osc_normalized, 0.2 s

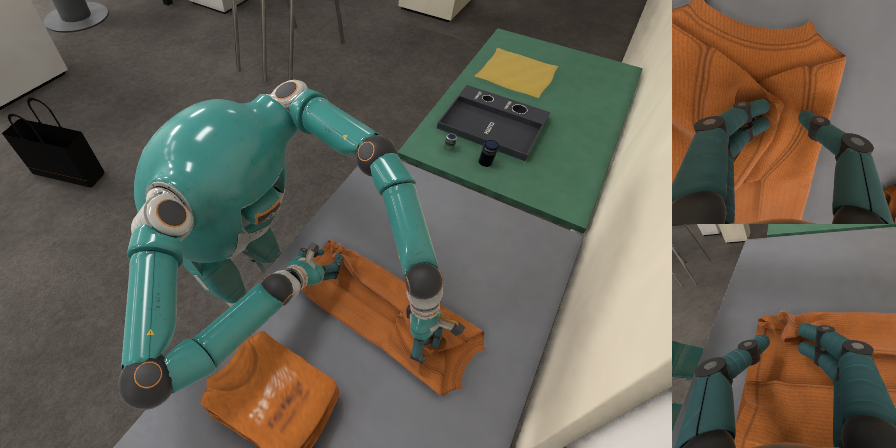R 339 5 55, -1 85 -52, 100 1 -1, 32, tips 0 -25 145, 12 24 147, -12 24 147. L 666 -72 29, 23 -8 -97, 0 -100 8, 32, tips 0 25 146, 12 -24 146, -12 -24 147. Base. Camera 710 -526 1000, -34 53 -78, 84 54 0

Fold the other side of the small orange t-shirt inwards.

[0.002, -0.041, 0.040, -0.126, 0.004, 0.014, 0.50, 0.000, 0.000, 0.000, 0.000, 0.000, 0.000, 0.000, 0.000, 0.000, 0.001, -0.052, 0.003, -0.037, -0.027, -0.002, 0.49, 0.000, 0.000, 0.000, 0.000, 0.000, 0.000, 0.000, 0.000, 0.000, 0.000, 0.000, 0.000]
